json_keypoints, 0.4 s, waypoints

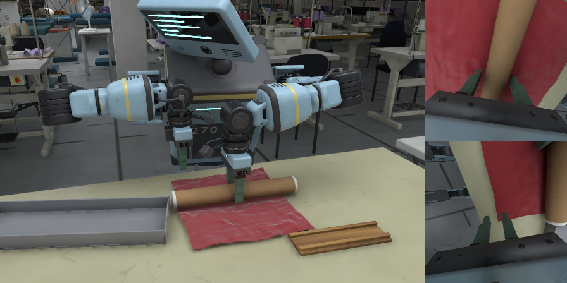R 341 -142 61, -1 1 -100, 99 11 -1, 25. L 469 -12 28, 0 0 -100, -99 -12 0, 62. Base. Camera 1289 -184 509, -92 13 -37, 14 99 0
{"right": {"points": [342.2, -143.9, 180.5, 318.2, -144.6, 60.8, 363.2, -139.7, 60.3]}, "left": {"points": [468.4, -11.8, 148.2, 428.2, -17.0, 28.1, 509.2, -6.9, 28.3]}, "base": [0.0, 0.0, 0.000]}

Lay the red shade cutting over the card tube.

{"left": {"points": [467.4, -11.3, 168.6, 427.4, -16.4, 48.5, 508.4, -6.4, 48.7]}}
